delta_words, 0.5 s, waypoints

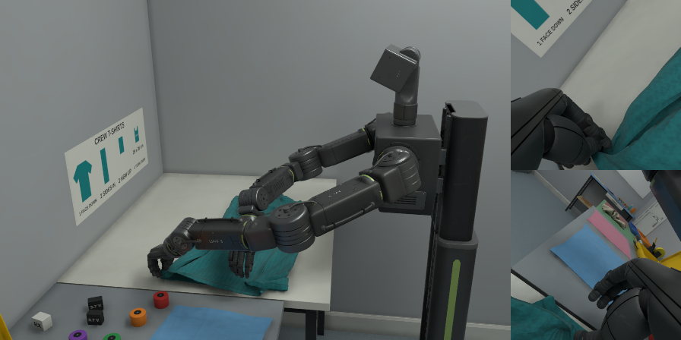R -39 715 1170, -5 98 -20, -24 -20 -95, 34, tips 13 16 104, 18 63 105, 3 63 105, -11 63 102, -23 64 92. L -280 750 1235, -12 99 9, 78 15 -60, 0, tips 11 -44 101, 18 -39 104, 2 -43 108, -11 -38 102, -23 -40 92. Base. Camera 775, -1 34 94, 100 3 0

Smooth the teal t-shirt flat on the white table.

R right 6 up 33 away 41 tipaway 1 cw 4 close 1t500500500i500500500m500500500r500500500l500500500 L right 0 open 1t507477484i497517490m503515492r500499500l500500500 B500500500
